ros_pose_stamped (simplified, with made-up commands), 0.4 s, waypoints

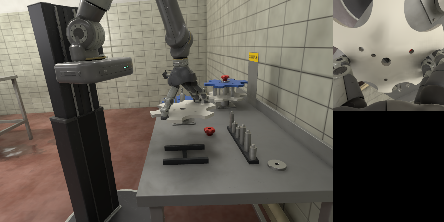R 434 102 148, 1 2 -100, 32 95 2, 152, tips 0 -109 165, 30 115 163, 0 97 174, -30 113 163. Base. Camera 775 -623 401, -48 82 -30, 87 48 -7
pose: {position: {x: 0.4338, y: 0.1023, z: 0.1482}, orientation: {x: 0.162, y: 0.987, z: 0.011, w: 0.004}}
gripper: {position: 0.1523}
thumb: {thumb_x: 0.0000, thumb_y: -0.1088, thumb_z: 0.1648}
index: {index_x: 0.0303, index_y: 0.1145, index_z: 0.1629}
middle: {middle_x: 0.0000, middle_y: 0.0966, middle_z: 0.1740}
ring: {ring_x: -0.0303, ring_y: 0.1128, ring_z: 0.1633}
base: {forward: 0.0000, left: 0.0000, turn_left: 0.000}

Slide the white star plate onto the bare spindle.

pose: {position: {x: 0.3980, y: 0.1832, z: 0.1905}, orientation: {x: 0.221, y: 0.975, z: 0.008, w: 0.006}}
thumb: {thumb_x: 0.0000, thumb_y: -0.0898, thumb_z: 0.1738}
index: {index_x: 0.0303, index_y: 0.1052, index_z: 0.1685}
middle: {middle_x: 0.0000, middle_y: 0.0826, middle_z: 0.1789}
ring: {ring_x: -0.0303, ring_y: 0.1032, ring_z: 0.1696}
